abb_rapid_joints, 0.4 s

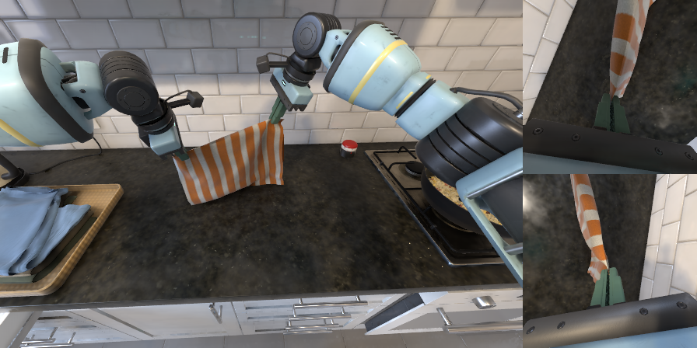R joints 112 11 -72 55 88 -85 -71, 642 -36 1171, 23 33 -91, 86 37 36, 2. L joints 125 43 -98 105 85 -79 -6, 539 199 1123, 39 -2 -92, -86 -36 -36, 3. Torso joints 480. Base. Head 0 42. Camera 144 0 1409, 74 0 -67, 0 -100 0
T_ROB_R: MoveAbsJ [112.1,11.1,-72.3,55.4,88.4,-85.0,-71.1], vmax, fine, tool0;
T_ROB_R: g_MoveTo 2.2;
T_ROB_L: MoveAbsJ [125.0,43.3,-98.4,105.3,84.7,-78.7,-6.0], vmax, fine, tool0;
T_ROB_L: g_MoveTo 3.2;
Set_torso [480.4];
Set_base [0.0,0.0,0.0];
Set_head [0.0,41.9];

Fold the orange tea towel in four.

T_ROB_R: MoveAbsJ [110.7,15.1,-73.1,64.9,86.6,-84.8,-63.0], vmax, fine, tool0;
T_ROB_R: g_MoveTo 0.0;
T_ROB_L: MoveAbsJ [124.7,44.0,-98.3,106.4,84.7,-78.3,-8.5], vmax, fine, tool0;
T_ROB_L: g_MoveTo 0.0;
